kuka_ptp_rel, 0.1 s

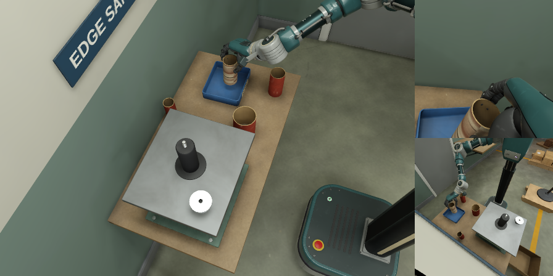R joints 61 48 -92 87 9 -55 111, 652 -256 821, 33 5 -94, 81 -52 26, 49, tips 15 13 124, 24 77 125, 6 77 125, -10 42 56, -22 42 51. Torso joints 729. Base. Camera 345 521 1758, 25 -42 -87, -92 -38 -8

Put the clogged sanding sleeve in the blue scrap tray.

PTP_REL {A1 -0.67, A2 -0.74, A3 -0.38, A4 -1.38, A5 -0.96, A6 0.72, A7 1.03}
GRIP(34.0)
